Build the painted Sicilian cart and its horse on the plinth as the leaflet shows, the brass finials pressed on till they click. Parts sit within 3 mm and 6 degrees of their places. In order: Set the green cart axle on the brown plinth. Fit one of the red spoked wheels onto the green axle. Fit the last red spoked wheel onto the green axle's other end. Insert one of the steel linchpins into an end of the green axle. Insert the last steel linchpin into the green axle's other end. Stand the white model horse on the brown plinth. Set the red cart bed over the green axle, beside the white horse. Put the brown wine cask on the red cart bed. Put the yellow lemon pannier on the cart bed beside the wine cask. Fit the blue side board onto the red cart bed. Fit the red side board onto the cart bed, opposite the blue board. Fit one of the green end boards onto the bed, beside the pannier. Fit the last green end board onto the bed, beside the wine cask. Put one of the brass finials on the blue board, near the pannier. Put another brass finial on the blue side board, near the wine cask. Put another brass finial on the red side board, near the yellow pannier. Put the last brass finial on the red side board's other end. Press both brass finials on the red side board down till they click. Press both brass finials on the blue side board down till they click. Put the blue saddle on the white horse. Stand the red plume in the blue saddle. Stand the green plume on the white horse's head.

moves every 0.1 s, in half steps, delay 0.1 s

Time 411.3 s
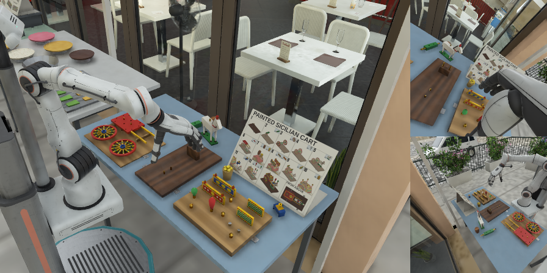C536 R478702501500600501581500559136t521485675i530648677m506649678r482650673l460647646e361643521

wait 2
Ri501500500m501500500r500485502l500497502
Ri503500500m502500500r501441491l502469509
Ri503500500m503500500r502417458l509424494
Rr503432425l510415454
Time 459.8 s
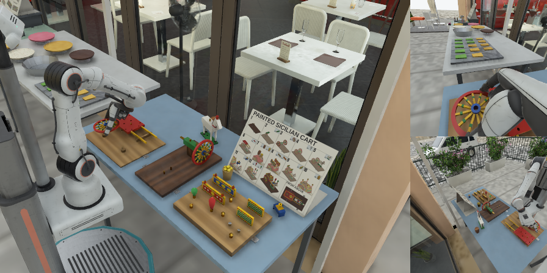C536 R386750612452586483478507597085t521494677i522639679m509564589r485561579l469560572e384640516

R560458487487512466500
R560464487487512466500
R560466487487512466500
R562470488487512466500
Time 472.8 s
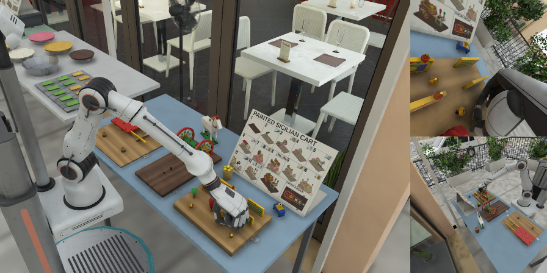C536 R532766467494598482597501474000t524551655i526580657m509561605r486557594l470555585e416648503

Rt501504498r500500496
R497492501t501504499i501496499m500500495r500500496l501501496
R497484501m500500495r500500496l501501496
R497478501r500501496
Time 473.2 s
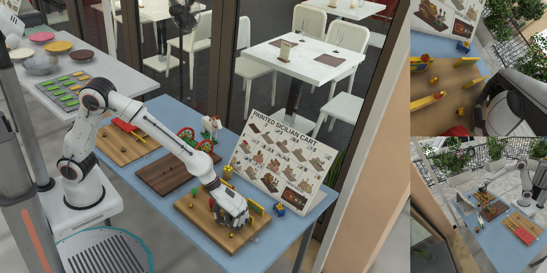C536 R532766467494598482596501474000t524552654i526580656m509562600r486557589l470556580e416648503

R500474500t500502499i500497499m500500496r500501496l500501497
R500472500t500501499i500498499m500501497
R497474501m500501499r499502498
R497478501m500500501r499502500l500500501
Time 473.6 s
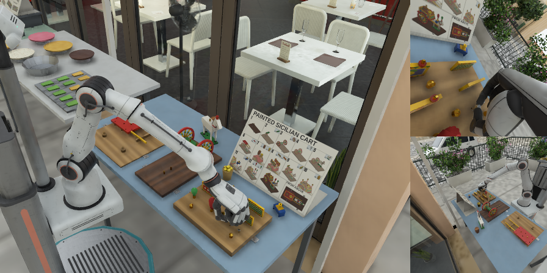C536 R532761467494598482597501474000t524551654i526580657m509562594r486558584l470557576e414647503

R498484499m500500502r500501501
R498490499
hold
R499498502
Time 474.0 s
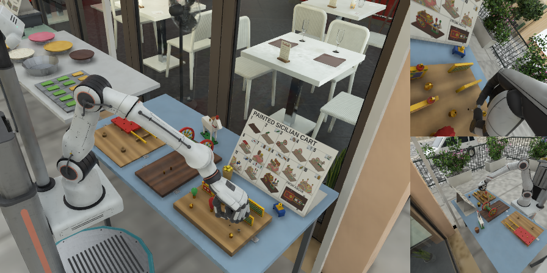C536 R531758467494598482597501474000t524551654i526580657m509562595r486559585l469557577e412646504

hold
R500494500
R498472499500496500500
R497446501501494498500
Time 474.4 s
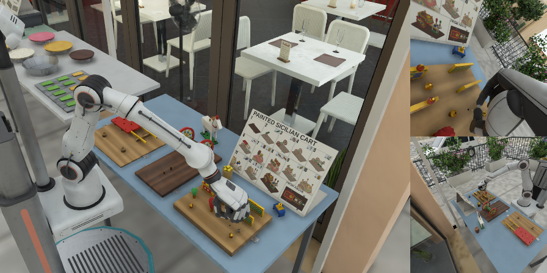C536 R532757467494598482597501474000t524551654i526580657m509562595r486559585l469557577e412646504

R496420505501488498500
R494410517502484501500
R489420545502478501500
R482446574503472499500
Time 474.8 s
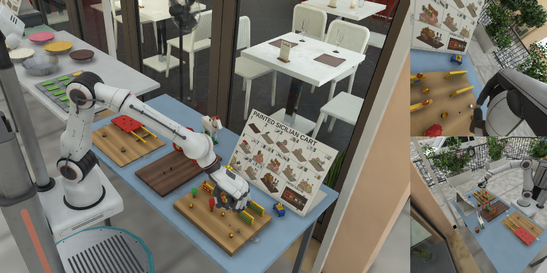C536 R531742469497598482598500482000t524551654i526580657m509562596r486559585l469557577e405644505

R477472591501470498500t500503499i500497498
R475486597502470501500t501503499m500500499r499501499l501500499
R473496601502470501500t501504499m500501497r499501497l500501498
R473496601504470499500i501496498m500501496l500501497
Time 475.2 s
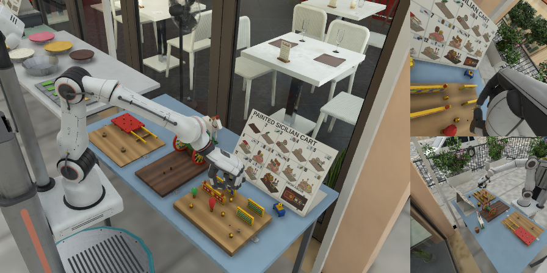C536 R527734487502598482600499504000t524551654i526580656m509562595r486559585l469557577e395641509

R473496601504470499500m500501496r500501497l500501497
R473496601504468501500t501504499r500501497
R473496601502468501500m500500498l500501498
R475496601504470499500
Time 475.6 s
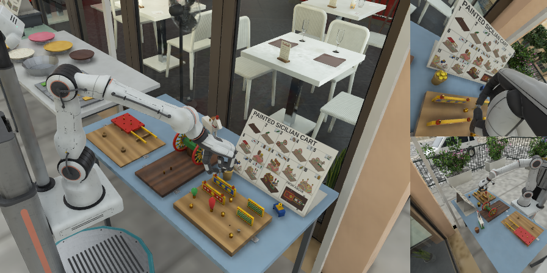C536 R522733508507598483596498526000t524551654i526580656m509564591r486560581l469559573e388640511

R475496601504470499500
R474496599504470499500
R473496601504468501500
R473496601504468501500
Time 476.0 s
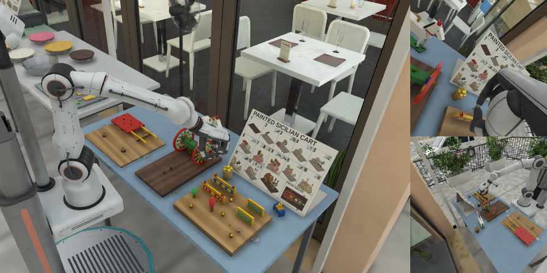C536 R517732530512598485588497547000t525552655i526580656m510563589r486560580l468560572e384640511

R475496601504470499500
R475498595504472499500
R480514569504478499500
R488530540504484501500
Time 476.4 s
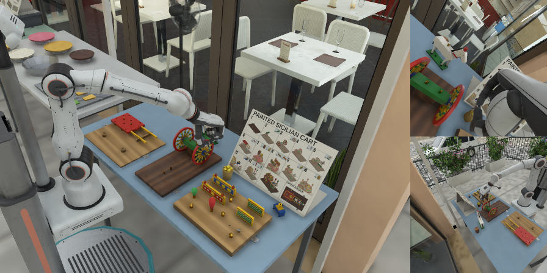C536 R512731552515598488575496566000t525552655i526580656m510563589r486560580l468560572e383640512

R494524517
hold
R498500499
Rt500502499i500497499l501500501
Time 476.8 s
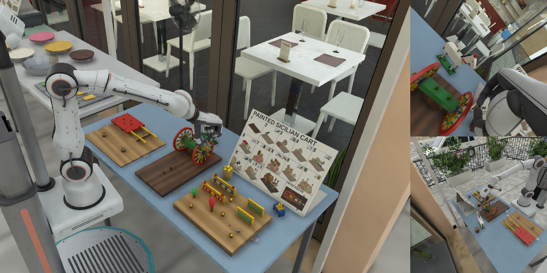C536 R510735557515598490570496571000t525552655i526580656m510563589r486560580l468560572e385640512

Ri500498499m500500503r500500502l501499502
Rm500499505r500499504l501498503
R501500498r500499504l501498503
Rm500499503r500499503l501499503
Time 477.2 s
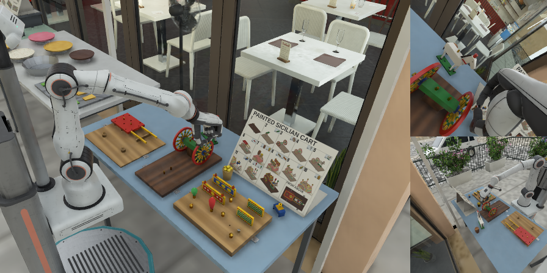C536 R510735557515598491570496571000t524551655i526580656m510563592r486560582l469558574e385640512

hold
hold
R498506499m499500502r500500501
R498512499
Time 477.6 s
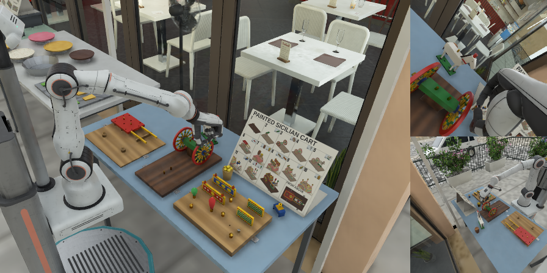C536 R511736557515598491570496571000t524551654i526580656m510562595r486559585l469557577e386640512

R498518499
R498522499
R499524497497500501500
R499524497
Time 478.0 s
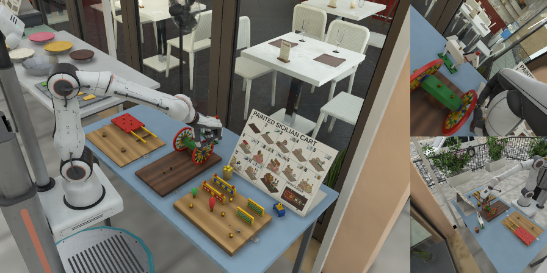C536 R510740557515598491570496571000t524551654i526580656m509562596r486559586l469557577e387640512

R498518499
R498514499
R498512499
R498512499
